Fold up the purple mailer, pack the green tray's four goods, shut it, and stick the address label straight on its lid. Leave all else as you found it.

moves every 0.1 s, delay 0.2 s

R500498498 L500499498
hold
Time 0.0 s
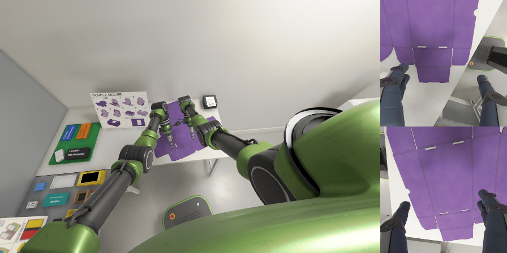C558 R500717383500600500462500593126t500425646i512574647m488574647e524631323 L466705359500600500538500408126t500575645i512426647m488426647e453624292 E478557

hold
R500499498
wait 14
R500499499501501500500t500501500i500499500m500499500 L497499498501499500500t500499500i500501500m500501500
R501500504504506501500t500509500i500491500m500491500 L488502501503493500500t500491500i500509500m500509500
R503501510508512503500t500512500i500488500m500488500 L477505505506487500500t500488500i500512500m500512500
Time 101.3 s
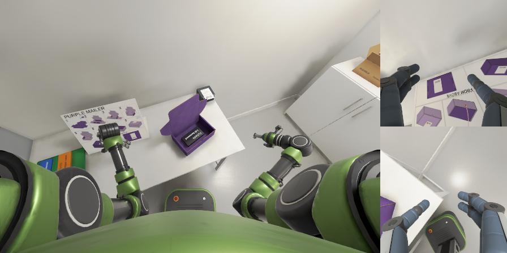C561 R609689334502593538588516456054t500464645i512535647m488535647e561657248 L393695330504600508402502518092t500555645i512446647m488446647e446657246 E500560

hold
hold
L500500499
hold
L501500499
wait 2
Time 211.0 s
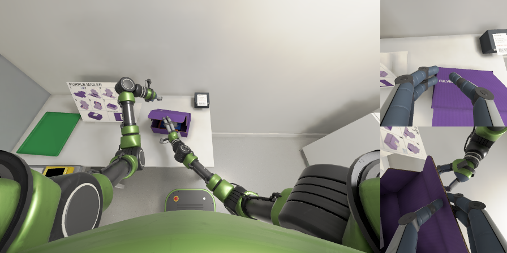C561 R466673360460465585523407473000t500490644i512509646m488507646e553656249 L452671399508589546598501483020t500519646i512482646m488482646e441642293 E500560

L549540520491501501500
L543546516492501501500
L535551511493501501500
L522554504
L511553497
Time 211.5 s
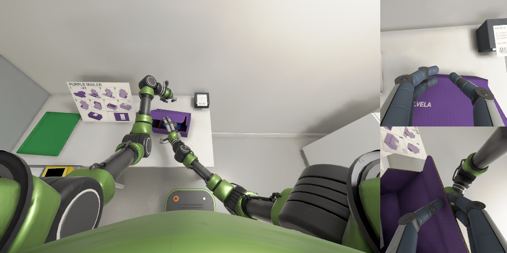C561 R466673360460465585523407473000t500490644i512509646m488507646e553656249 L470687407506594534598500481020t500519646i512482646m488482646e449633306 E500560

L503545491
R501500499501500500500 L499533488
R501503500504502502500 L499519490
R501506501508504504500
R501508502511504502500
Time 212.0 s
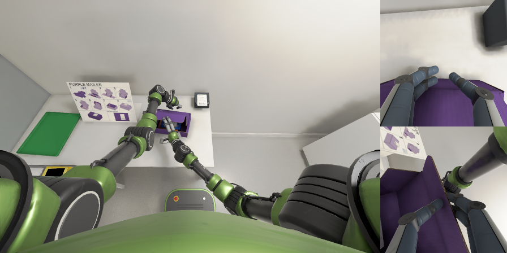C561 R466673360460465585524407473000t500490644i512509646m488507646e552656249 L473706406506595532598500481020t500519646i512482646m488482646e450631307 E500560

R501509503513502498500 L500502498m500500501
R501509503512500494500
R502508504510500491500t500506498m500492496
R502507505506500489500
R503506506503502487500
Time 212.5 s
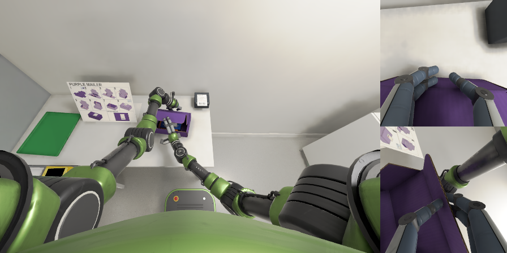C561 R466676361461452579520412457000t500491644i512508646m488507646e549656253 L473707406506595532598501481020t500519646i512482646m488482647e450631308 E500560

R503505506500503486500
R502505506499504485500
R502506507498505485500
R502507507498507484500
R502507508497508485500
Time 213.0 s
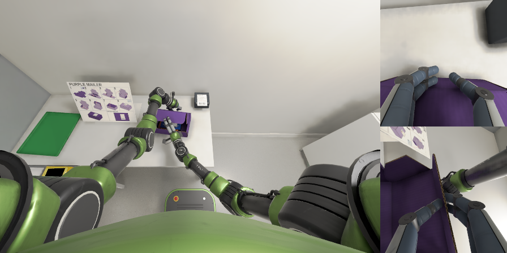C561 R466679364456458579503411454000t500491644i512507645m488506645e548656254 L473707406506595532598501481020t500519646i512482646m488482647e450631308 E500560

R502507508497509485500 Lm500500499
R502505506497507489500
R501504503
R501502501t500507497i500494498m500494498
hold
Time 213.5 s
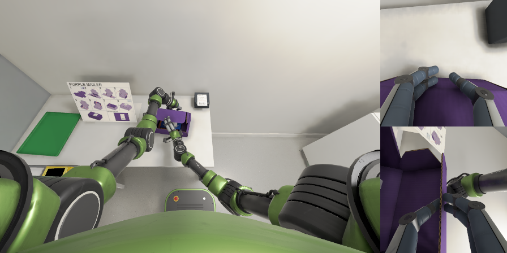C561 R467682367457470585480411458000t500490645i512506645m488506645e547655255 L473707406506595532598501481020t500519646i512482646m488482646e450631308 E500560

hold
R502503502494500501500 Lm500500501
R503506504487499501500t500506498i500496499m500496499
R504509505481499502500t500502499i500499499m500498499
R505510504478499501500t500499500i500501500m500500499
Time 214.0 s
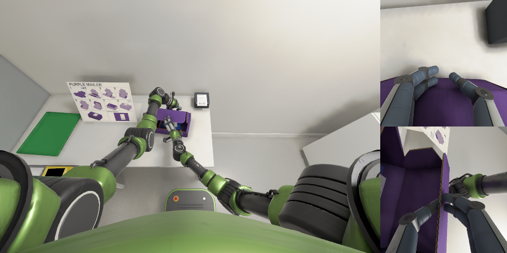C561 R467683367457474587480409463000t500490645i512506645m488507646e547655255 L473707406506595532598501481020t500519646i512482646m488482647e450631308 E500560

R504511502476499501500t500498499i500503500m500500499
R503511500474499501500t500497499i500504500m500498498
R502507498474499501500t500497499i500505500m500497498
R501503496473500501500t500490500i500513501m500502498
R499501494473500500500t500486499i500516501m500504497
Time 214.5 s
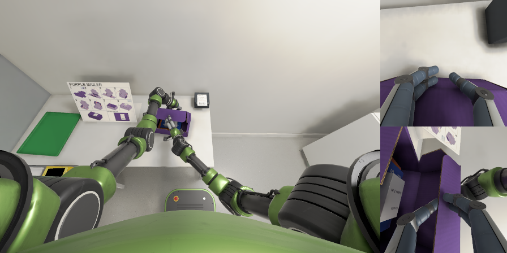C561 R468687369457502590482402494015t500484645i512509645m488522648e548656255 L473707406506594532598501481020t500519646i512482646m488482647e450631308 E500560

R498501492473501500500t500486500i500513502m500504497
R498502490474502500500t500494500i500508501m500503498
R497503488475503500500t500500501
R496506487475504501500t500503500i500502500m500498499 Lm500500499
R496508487476505503500m500496500
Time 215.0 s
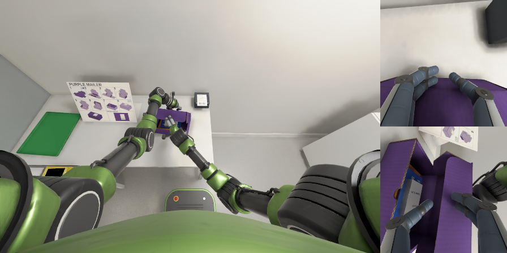C561 R468688366459531586482405526040t500470645i512524646m488530646e545655258 L473707406506595532598501481020t500519646i512482646m488482647e450631308 E500560

R495511488479506505500m500495500
R495514488483507507500
R495514489487507508500m500496500
R496513491490505507500m500497501
R498509494494503505500 Lm500500501
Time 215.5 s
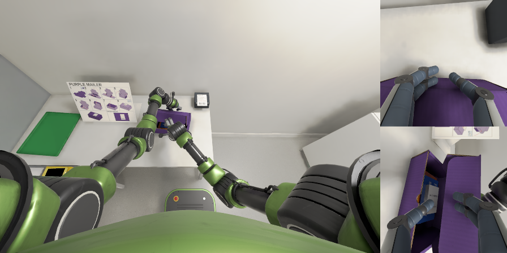C561 R467692361463553577491416553036t500473645i512526646m488527645e542654262 L473707406506595532598501481020t500519646i512482646m488482646e450631307 E500560

hold
hold
Rm500500501
hold
Rm500501501
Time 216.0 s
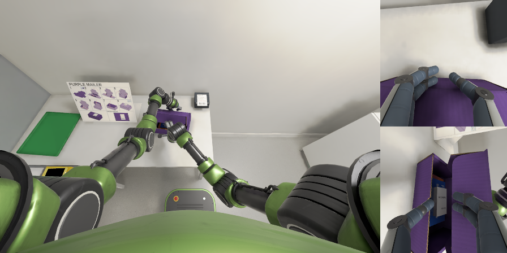C561 R466695359463556574498419559035t500473645i512526646m488524646e542654262 L473707406506595532598501481020t500519646i512482646m488482647e450631307 E500560

R499500500500502503500 L500489496501500499500
R498500500500505510500m500502501 L498469492503501499500
R497499500501508516500i500499500m500499500 L497454482507503498500
R497496501501510519500t500504499i500497499m500497499 L495450469512506497500
R498494502501510521500t500507498i500494498m500494498 L495459459513507497500
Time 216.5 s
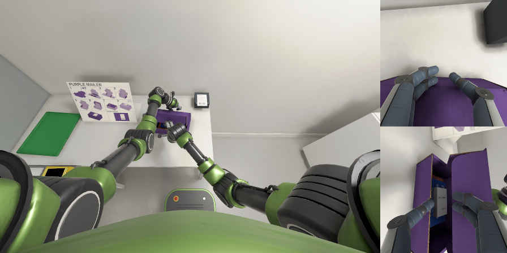C561 R466696359462554576505420559035t500473645i512526646m488525647e544654260 L473702404507594534598500480020t500519646i512482646m488482647e449636301 E500560

R499493503501509521500t500510497i500492498m500492498 L495473459512506497500
R499498503501509522500t500509498i500493499 L496487466508505498500
R499506501502508523500t500507498i500494499m500495499 L497498477
R499514499503508523500t500505500i500495500m500496500 L498505485502501499500
R499515499503507524500t500504499m500497500 L499508489
